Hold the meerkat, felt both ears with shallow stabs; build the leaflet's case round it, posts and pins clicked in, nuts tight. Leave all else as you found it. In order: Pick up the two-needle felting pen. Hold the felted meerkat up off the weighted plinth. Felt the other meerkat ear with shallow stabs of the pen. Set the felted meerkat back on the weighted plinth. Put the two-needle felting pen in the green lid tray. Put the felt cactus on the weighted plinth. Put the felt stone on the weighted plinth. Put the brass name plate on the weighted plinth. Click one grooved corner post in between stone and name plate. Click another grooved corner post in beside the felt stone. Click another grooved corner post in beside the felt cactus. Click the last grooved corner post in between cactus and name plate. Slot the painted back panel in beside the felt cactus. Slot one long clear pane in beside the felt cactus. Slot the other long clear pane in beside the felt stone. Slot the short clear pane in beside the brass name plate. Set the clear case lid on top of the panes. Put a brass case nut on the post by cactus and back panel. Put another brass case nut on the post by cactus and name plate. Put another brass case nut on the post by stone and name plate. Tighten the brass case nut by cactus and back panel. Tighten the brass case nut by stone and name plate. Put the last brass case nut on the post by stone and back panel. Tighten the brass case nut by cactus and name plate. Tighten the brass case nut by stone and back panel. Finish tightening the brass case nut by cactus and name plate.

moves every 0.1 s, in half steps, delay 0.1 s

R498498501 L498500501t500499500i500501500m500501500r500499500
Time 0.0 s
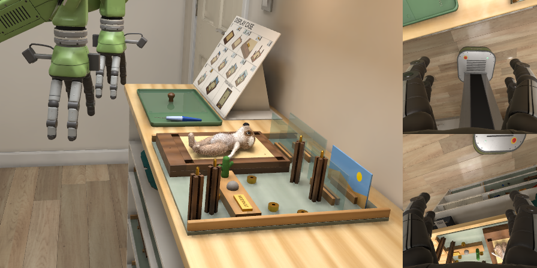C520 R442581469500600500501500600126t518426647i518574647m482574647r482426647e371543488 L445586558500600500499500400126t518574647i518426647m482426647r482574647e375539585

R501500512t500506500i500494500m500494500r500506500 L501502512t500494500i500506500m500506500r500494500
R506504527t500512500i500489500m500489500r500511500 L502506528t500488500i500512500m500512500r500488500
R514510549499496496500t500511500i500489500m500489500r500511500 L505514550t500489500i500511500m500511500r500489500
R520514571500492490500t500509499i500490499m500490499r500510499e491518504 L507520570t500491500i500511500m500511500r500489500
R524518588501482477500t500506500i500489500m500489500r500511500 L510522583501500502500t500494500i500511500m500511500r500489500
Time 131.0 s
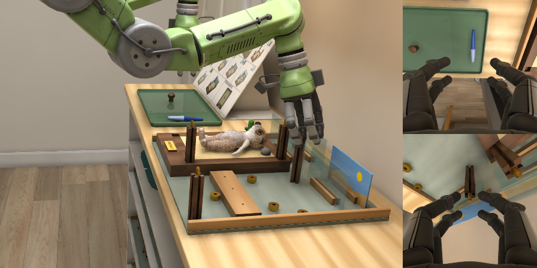C520 R562587484532594487537501593027t519478646i518522647m482522647r482478646e473541458 L491576582499600499524499403065t519541647i518460647m482460647r482540647e426528544

hold
hold
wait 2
Rt500502500i500497500m500497500r500502500
Rt500505500i500494500m500495500r500504500
Rm500495500
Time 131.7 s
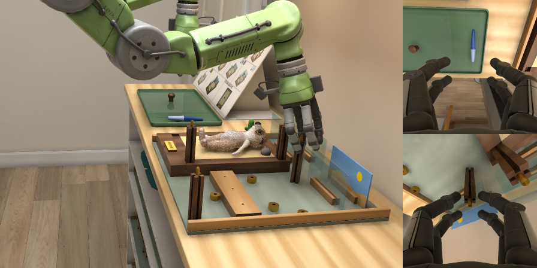C520 R562589484532594487537500593025t519479646i518520647m482521647r482479646e473541458 L491576582499600499524499403065t519541647i518460647m482460647r482540647e426528544

Rt500505500i500494500m500495500r500504500
Rt500505500i500494500m500495500r500504500
Rt500505500i500494499m500495500r500504500
Rt500499500i500499499m500495500r500504500
Rm500495500r500504500
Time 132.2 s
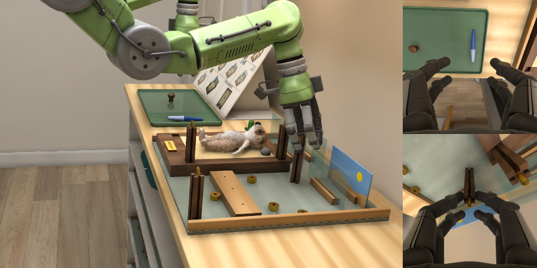C520 R562589484532594487537500593015t519485647i518515648m482514647r482484646e473541458 L491576582499600499524499403065t519541647i518460647m482460647r482540647e426528544

Rm500495500r500504500
Rm500495500r500504501
Rm500495500r500504501
Rr500505500
Rr500506500
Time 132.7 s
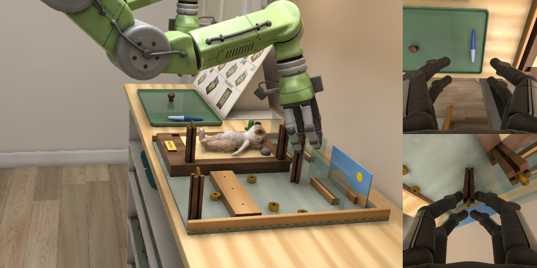C520 R562589484532594487537500593016t519483647i518515647m482507647r482490647e473541458 L491576582499600499524499403065t519541647i518460647m482460647r482540647e426528544

Rt500514494i500481492m500482490r500519490
Rt500523489i500469483m500470480r500530480
Rt500518492i500475488m500475485r500524485
R497496499t500518492i500474487m500475485r500524485
R497480499t500519492i500473486m500474484r500525485
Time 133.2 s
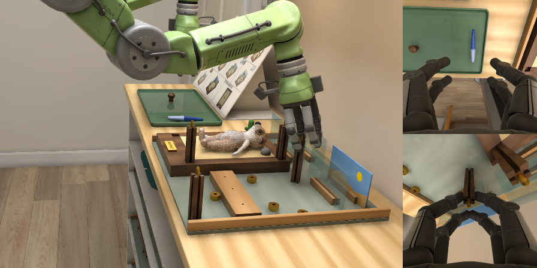C520 R562589484532594487537500593012t519485646i518513646m482504646r482494646e473541458 L491576582499600499524499403065t519541647i518460647m482460647r482540647e426528544

R498458501500498500500t500519491i500472485m500473483r500526484
R501436512499490498500t500520490m500472482r500527483
R501422526497482495500t500521490i500470484m500471481r500528482
R502424552497472495500i500469483m500470480
R501436577494462495500t500522489i500468482m500469480r500529481
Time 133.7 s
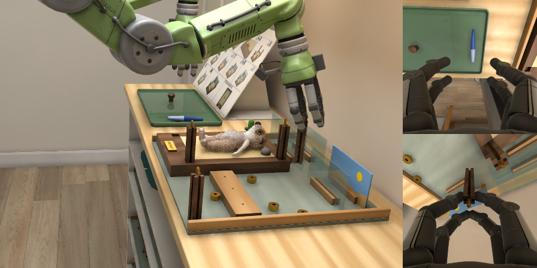C520 R562577487535593488530501595011t519486646i518513646m482504646r482494646e474539460 L491576582499600499524499403065t519541647i518460647m482460647r482540647e426528544

R493458597494454495500m500469479r500530480
R480482608496452498500t500523488i500467481m500468478r500531479
R461506606498456501500t500525487i500464478m500465475r500534476
R450524600501464504500t500527485i500462475m500463472r500536473
R454534599503476505500t500530482i500458470m500460467r500540468
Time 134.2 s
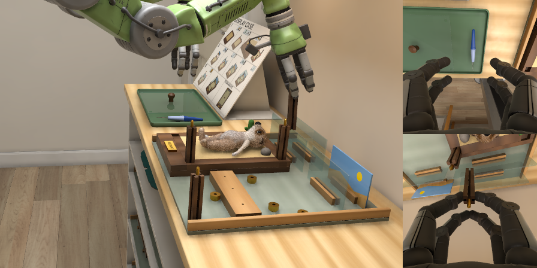C520 R558568514540592499490505599011t519486646i518513646m482504646r482494646e475534470 L491576582499600499524499403065t519541647i518460647m482460647r482540647e426528544

R465538597505486507500t500533479i500455466m500457462r500543463
R483534589505492507500t500534478i500453463m500455460r500544461
R500528575506494505500
R508522550
R506518527
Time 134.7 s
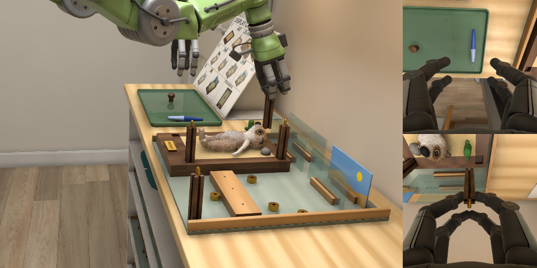C520 R551578540534594507476502597010t519487645i518513646m482503645r482494646e476530481 L491576582500600499524499403065t519541647i518460647m482460647r482540647e426528544

R503510508503500501500
hold
hold
hold
hold
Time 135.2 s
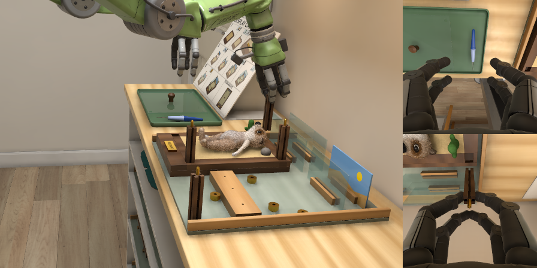C520 R552580544533594508475500597010t519487645i518513646m482503645r482494646e477528483 L491575582500600499524499403065t519541647i518460647m482460647r482540647e426528544

hold
R483500492500498500500
R466502489499496498500
R466504489
R474502494500498500500
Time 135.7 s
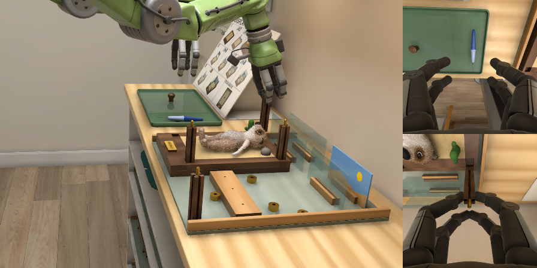C520 R549581543533594509474500597010t519487645i518513646m482503645r482494646e475530481 L491576582499600499524499403065t519541647i518460647m482460647r482540647e426528544

R485502496
hold
hold
hold
hold
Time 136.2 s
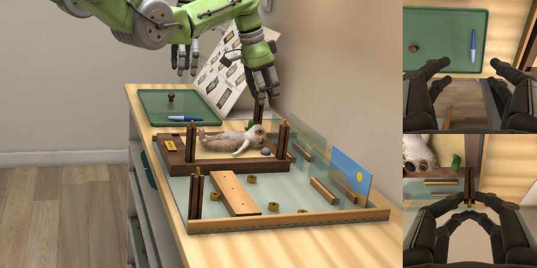C520 R546582542533594509473501596010t519487645i518513646m482503645r482494646e472532480 L491576582499600499524499403065t519541647i518460647m482460647r482540647e426528544

R498502497
R498506497
R498510497
R499510498
R499510498
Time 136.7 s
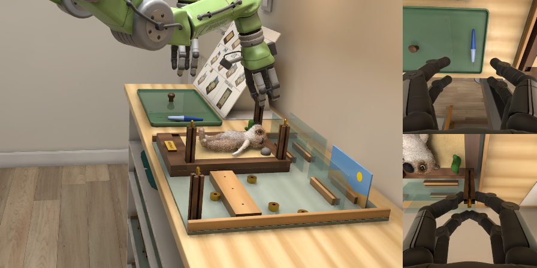C520 R545584542533594509473501596010t519487645i518513646m482503645r482494646e472533480 L491576582500600499524499403065t519541647i518460647m482460647r482540647e426528544

R499508498
R498510497
R498510497
R498510497
R498512497
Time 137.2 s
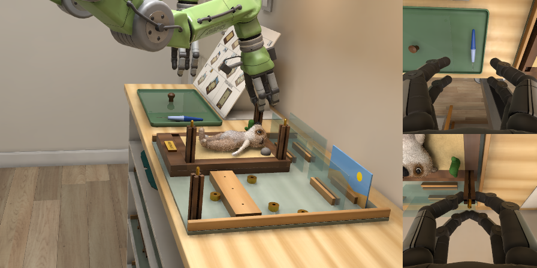C520 R546586542533594509473500596010t519487645i518513646m482503645r482494646e472533480 L491576582499600499524499403065t519541647i518460647m482460647r482540647e426528544

R497518495t499533480i501453463
R498522494
hold
R502500499500500500500
hold
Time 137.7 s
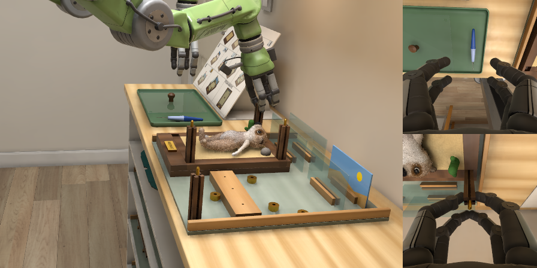C520 R546586542534594509473500596010t518487645i518513645m482503645r482494646e473533480 L491575582500600499524499403065t519541647i518460647m482460647r482540647e426528544

hold
hold
R495502496
hold
Rt500530482i501456468m500459465r500541466
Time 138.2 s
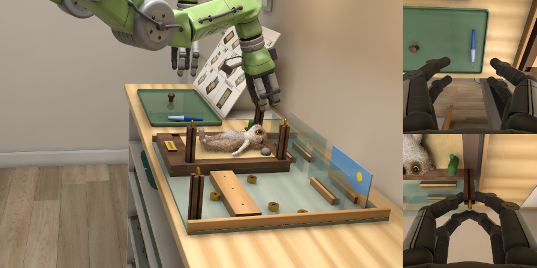C520 R546586543534594509473500596010t518487645i518513645m482503645r482494646e473533480 L491576582500600499524499403065t519541647i518460647m482460647r482540647e426528544

Rt500515494i500477489m500478488r500522488
Rt500499500i500499500m500499500r500501500
R498500497i500501500m500501500r500499500
R498498497t500499500i500501500r500499500
R498492497t500499500i500501500m500501499r500499499
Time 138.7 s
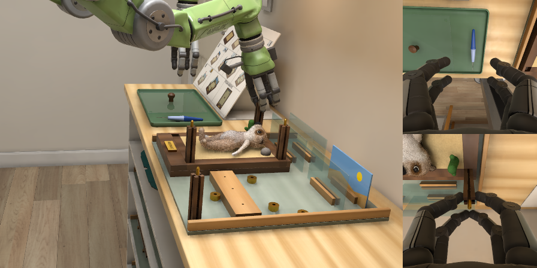C520 R546586543534594509473500596015t518484646i518515646m482506646r482492647e473533480 L491576582499600499524499403065t519541647i518460647m482460647r482540647e426528544

R498482497t500497499i500502499m500503499r500498499
R498476497t500491500i500508500m500513500r500488500
R498476497m500515501r500488501
R499484498t500496501i500504501r500490501
Rt500501501r500495500
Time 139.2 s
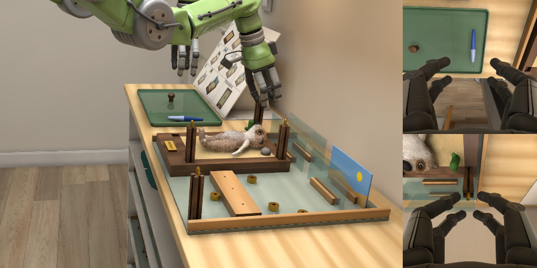C520 R546582543534594509473500596030t518476646i518522646m482518646r482481647e473532480 L491576582500600499524499403065t519541647i518460647m482460647r482540647e426528544

hold
hold
hold
R498498497t501503500i500497500m500497500r500503500
Rt501505500i500495500m500495500r500505500
